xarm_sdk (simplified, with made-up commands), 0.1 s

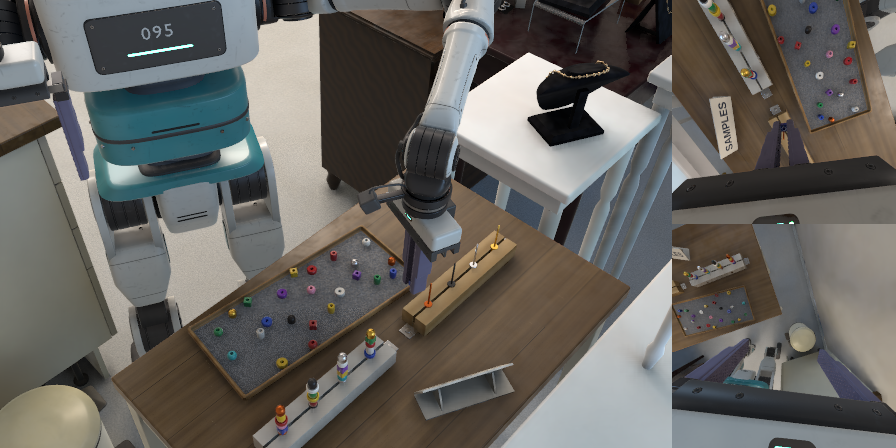R 426 -200 384, 0 0 -100, 0 -100 0, 128. L 506 300 103, 0 -1 -100, -99 -14 0, 12. Camera 1153 -35 966, -66 21 -72, 30 95 0
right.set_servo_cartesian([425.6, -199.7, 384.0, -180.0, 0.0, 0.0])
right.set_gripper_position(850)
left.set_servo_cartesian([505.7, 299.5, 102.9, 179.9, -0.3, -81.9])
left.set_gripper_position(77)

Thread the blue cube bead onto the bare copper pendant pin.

right.set_servo_cartesian([425.5, -200.1, 384.0, -180.0, 0.0, -0.1])
left.set_servo_cartesian([506.6, 317.5, 104.3, 180.1, 0.2, -73.4])
left.set_gripper_position(52)
